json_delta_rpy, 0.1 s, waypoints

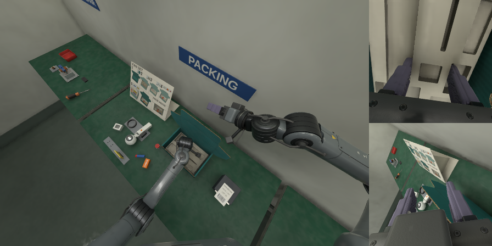R 502 -153 450, 71 50 -50, 12 -78 -61, 54. L 408 -21 53, 0 0 -100, -71 71 0, 60. Base. Camera 222 -4 898, 44 -3 -90, -6 -100 0

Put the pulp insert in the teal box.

{"right": {"position": {"x": 0.3, "y": 0.2, "z": -0.9}}, "left": {"position": {"x": 0.0, "y": 0.0, "z": -10.0}, "rotation": {"roll": 0.0, "pitch": -0.2, "yaw": -0.2}, "grip": 0.60}, "base": {"forward": -0.4, "left": -0.3, "turn_left": 0.0}}
